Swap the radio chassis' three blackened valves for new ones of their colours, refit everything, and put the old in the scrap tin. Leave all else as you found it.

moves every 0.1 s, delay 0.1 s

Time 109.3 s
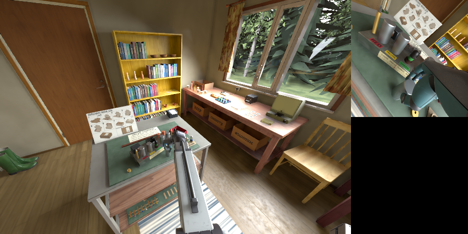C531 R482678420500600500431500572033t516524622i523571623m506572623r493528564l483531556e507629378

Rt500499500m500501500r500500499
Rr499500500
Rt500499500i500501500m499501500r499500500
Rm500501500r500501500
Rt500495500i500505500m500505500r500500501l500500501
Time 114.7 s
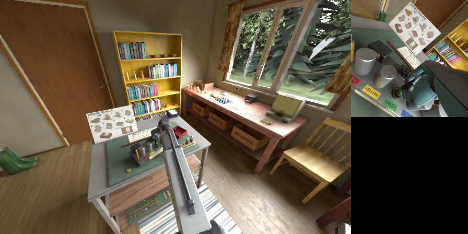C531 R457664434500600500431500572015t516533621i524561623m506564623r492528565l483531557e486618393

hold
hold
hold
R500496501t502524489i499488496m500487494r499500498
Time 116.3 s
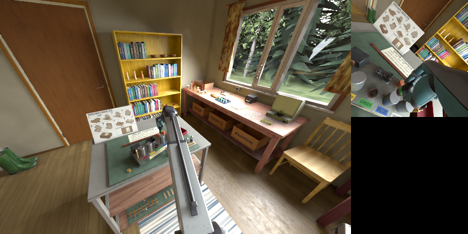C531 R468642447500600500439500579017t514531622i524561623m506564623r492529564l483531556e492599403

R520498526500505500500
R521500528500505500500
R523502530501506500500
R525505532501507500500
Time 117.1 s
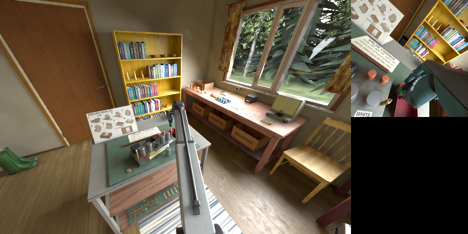C531 R489643474499600500455500589017t515531622i524562623m506565623r492529564l483531556e506599425

R524513531501507499500t501513495i499494498m500492497
R520514527501505500500t501515495i499493499m500491497
R519517523501504500500i499493498m500491496
R515519520501504500500t501513496i499494499m500492497
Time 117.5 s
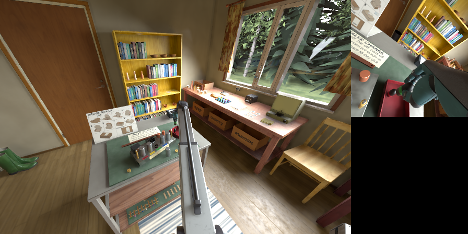C531 R499648487499600500463500593017t515532622i524562623m506565623r492529564l483531556e513604437

R512521516500503499500t500510497i499495499m500493497
R509523512500502499500i499496499
R506523508
R504521504500501500500m500494498
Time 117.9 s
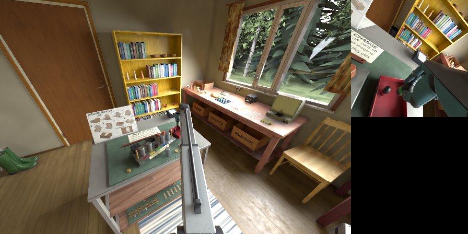C531 R504657493500600500467500594017t515531622i524562623m506564623r492529564l483531556e517611443

R502517502
R500509501
R499504500
hold
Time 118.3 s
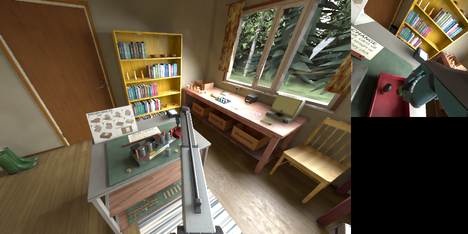C531 R505663494500600500468500595017t515531622i524562623m506564623r492529564l483531556e518617444

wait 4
R499501499
hold
hold
hold
R500505501
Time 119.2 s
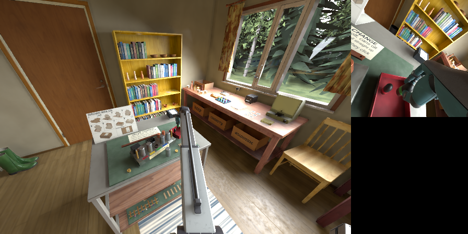C531 R504663494500600500468500595017t515531622i524562623m506564623r492529564l483531556e517617444

R499511501
R499519501
R499525500t502511496
R500527500
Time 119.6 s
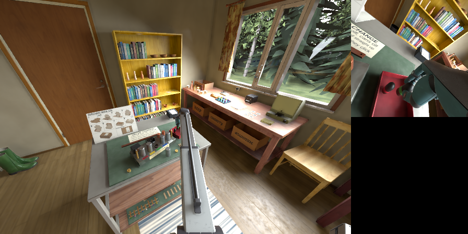C531 R504668494500600500468500595017t515531622i524562623m506564623r492529564l483531556e517621444

R500526500
R500521500
R500517500
R499512500
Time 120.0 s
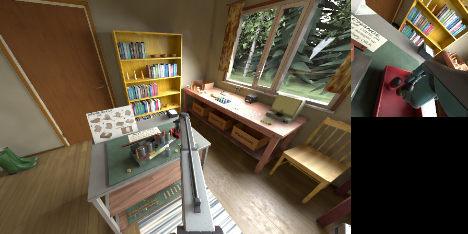C531 R504678494500600500467500595017t516531622i524562623m506564623r492529564l483531556e517630444

R499509500t500508497i499497499m500495498r500500499
Rt500503500i500499500m500498500
R500503500500499500500t500499500i500501500m500501500r499500500
Rr499500500
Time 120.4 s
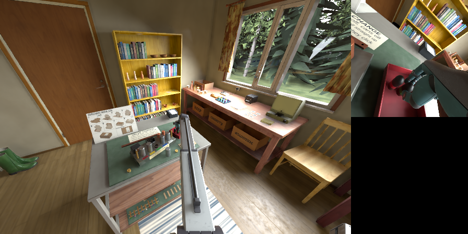C531 R504681494500600500467500595018t515530622i524562623m506565623r492529564l483531556e517633444

Rt500499500i500501500m500501500r500500499
Rt500499500i500501500m500501500r500500499
Rt500497500i500503500m500504500
Rt500493500i500509500m500508500r500500503l500499504
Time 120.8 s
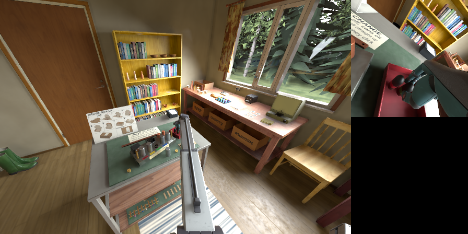C531 R504681494500600500467500594021t516529622i524564623m506566623r492528564l483531556e517633444

Rt500492500i500510500r500499505l500500505
Rt500495500i500507500r500501509l500500506
R500500500m500501500r500501506l500501509
R500494500r500501504
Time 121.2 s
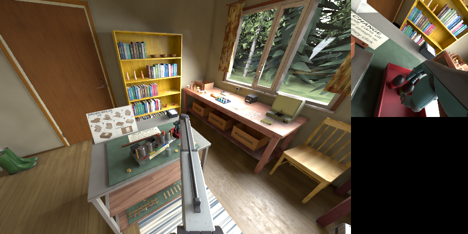C531 R504681494500600500467500594037t515522622i524573623m506574623r492528571l482531562e517633444

R500488500r499502505l500502507
R500481500l500501504
R501476498500499500500r500501502
R503478493500498500500r500501501l500500502
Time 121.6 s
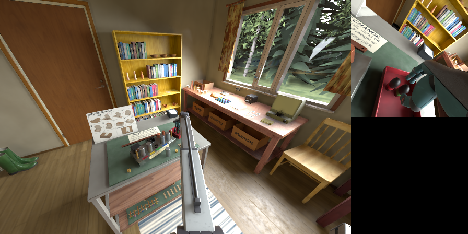C531 R505674494500600500467500594037t515522622i524574623m506574623r491531577l482532569e518628444

R506483488500496500500
R510488482500493500500
R513494476500491500500
R516498470500489500500
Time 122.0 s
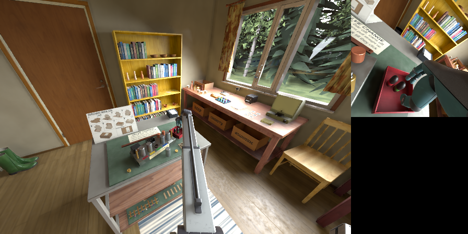C531 R508667487500600500459500591037t515522622i524574623m506574623r491531578l481532570e521621440

R519501465500487500500l501501500
R522504459499485500500
R524506456499484500500
R523506458499486500500
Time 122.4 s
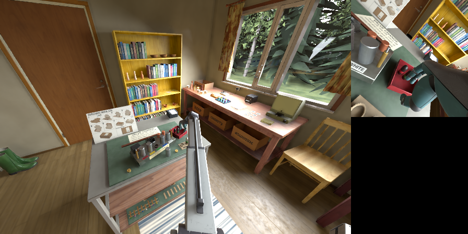C531 R517667471500600501441499581037t515522622i524574623m506574623r491532578l482532570e532621427

R521505462499489500500
R515504472499494500500
R509504483499497500500
R504503493
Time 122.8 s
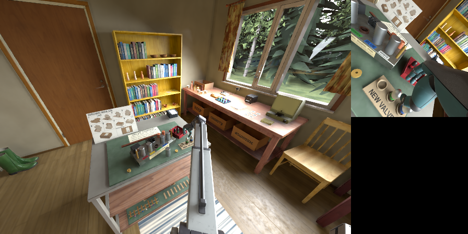C531 R524669456500600501431499572037t515522622i524574623m506574623r491532578l482532570e542622415

hold
hold
R499501500
R499502500
R499508500
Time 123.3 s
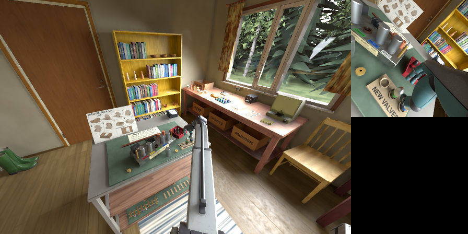C531 R525669455500600500430499572037t515522622i524574623m506574623r491532578l482532570e543622413

R499514500
R499521500
R500524500t500502500i500495500m500498500
R500521500t500505500i500492500m500494500
